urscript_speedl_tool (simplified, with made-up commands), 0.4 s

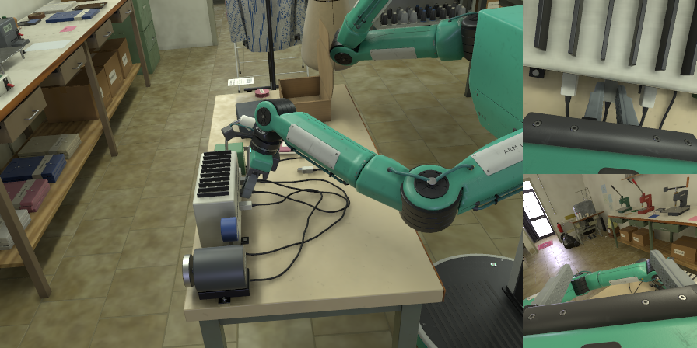R 232 217 1087, -49 7 -87, -87 6 50, 110. L -88 625 940, -40 92 -1, -2 0 100, 17. Camera 683, -4 53 85, 100 8 0

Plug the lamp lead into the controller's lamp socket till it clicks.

right: speedl(in_tool([0.001, -0.005, -0.002, 0.00, 0.00, 0.00]), a=5)
right: rq_move(0)
left: speedl(in_tool([-0.005, -0.002, -0.003, 0.00, 0.00, 0.00]), a=5)
left: rq_move(183)
